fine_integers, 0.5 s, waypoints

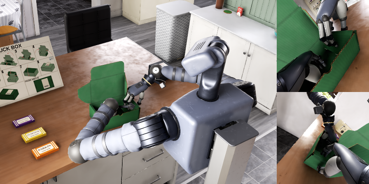R 563 -31 1003, 1 17 -99, 7 98 17, 40, tips 15 24 125, 24 78 126, 6 80 125, -10 40 66, -22 39 60. L 578 90 960, 13 -6 -99, -89 43 -14, 16, tips 15 -31 124, 24 -62 125, 6 -62 125, -10 -40 66, -21 -39 59. Base. Camera -671 803 2129, 67 -47 -57, -54 -84 6
56325,-3145,100269,1054,31274,2621,4001,1503,2382,12459,2357,7814,12560,591,7950,12518,-956,4011,6643,-2155,3892,5977,57804,9040,96022,-16302,25890,-1853,1601,1527,-3101,12436,2370,-6188,12508,619,-6215,12546,-956,-4003,6561,-2137,-3885,5946,0,0,0

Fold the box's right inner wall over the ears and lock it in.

56567,-2800,99986,424,31251,3290,95,1777,5350,11445,2257,6178,12306,590,6494,12159,-956,4011,6393,-2053,3892,5677,57685,8935,94704,-16359,25912,-1797,2152,1927,-2549,12538,2376,-6207,12514,605,-6234,12552,-964,-4090,6496,-2126,-3906,5937,1,0,-2
